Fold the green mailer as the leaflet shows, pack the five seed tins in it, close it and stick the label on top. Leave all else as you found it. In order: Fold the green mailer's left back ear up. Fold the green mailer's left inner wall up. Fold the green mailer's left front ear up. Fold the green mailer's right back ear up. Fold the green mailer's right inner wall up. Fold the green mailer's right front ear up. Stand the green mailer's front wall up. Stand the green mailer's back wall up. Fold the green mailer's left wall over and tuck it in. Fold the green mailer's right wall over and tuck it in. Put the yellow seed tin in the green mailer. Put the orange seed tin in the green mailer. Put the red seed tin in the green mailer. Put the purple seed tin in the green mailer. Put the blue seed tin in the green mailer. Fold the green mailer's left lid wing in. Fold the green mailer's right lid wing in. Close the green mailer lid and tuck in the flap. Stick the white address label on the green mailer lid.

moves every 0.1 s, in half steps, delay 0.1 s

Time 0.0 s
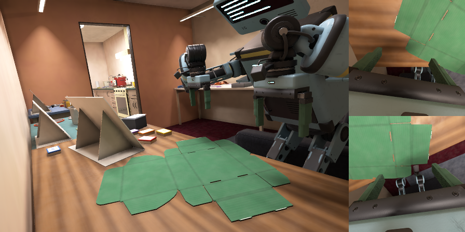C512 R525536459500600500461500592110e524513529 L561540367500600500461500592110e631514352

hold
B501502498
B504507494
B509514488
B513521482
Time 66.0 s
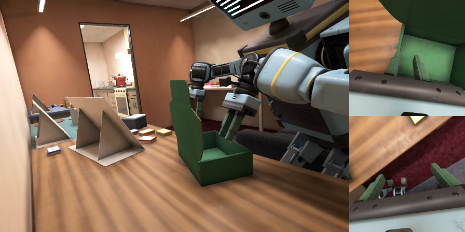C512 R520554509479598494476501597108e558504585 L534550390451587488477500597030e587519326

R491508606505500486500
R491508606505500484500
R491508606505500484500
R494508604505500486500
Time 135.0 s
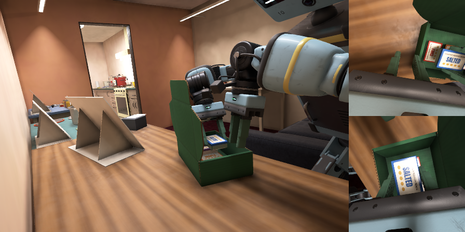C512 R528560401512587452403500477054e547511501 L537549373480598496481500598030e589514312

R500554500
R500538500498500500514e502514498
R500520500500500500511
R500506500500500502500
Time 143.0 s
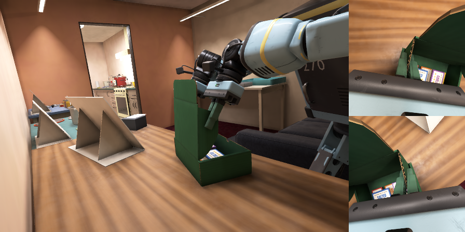C512 R505538437446584494489500599003e561514510 L520539384450584480465501594003e584490326

R518514499497502520500 L516512507495496520500
R524518501494498528500 L522516507490500527500
R528520502494498532500 L524520507488502531500
R530522502496498534500 L524522507488502533500
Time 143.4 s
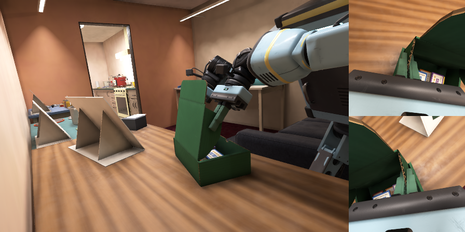C512 R509540437429570492493505600002e566521515 L524541386434570475461497592002e585495327

R530522502496498534500 L526524508490502533500e503524508
R528524502496498536500 L526526508490502535500e501526514
R526524502496498536500 L523526509488500535500
R524526501496498536500e531530516 L521528509488500535500
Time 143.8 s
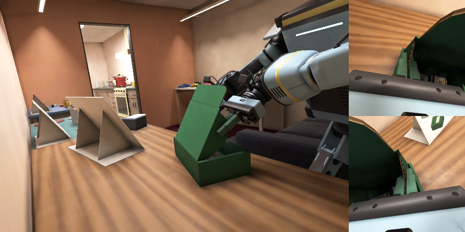C512 R514544438414550488492509599002e572526520 L529545387419551472463492593002e586499328

R522526501496500536500e529526512 L520528507488500535500
R518526499496500534500 L518528507488502535500
R516526499496500534500 L516528507488500533500
R514526499498500530500 L514526507488500531500
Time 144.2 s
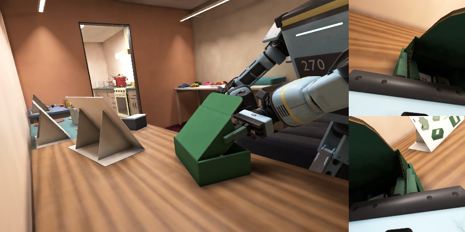C512 R518550439403521486489513598002e581534524 L533552388408522469466488593002e587509333

R512522499498500526500 L512522507490500527500
R508514499501500514500 L508514506493500516500
hold
R502502496
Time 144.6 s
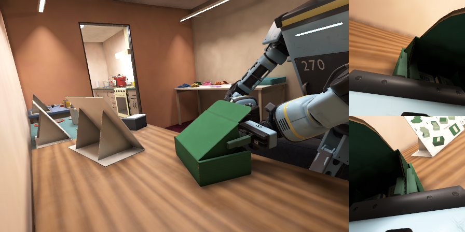C512 R519553440401509485487514598002e584537524 L534554388406510468467487594002e587514336

hold
R502502496504500500524
hold
hold
hold
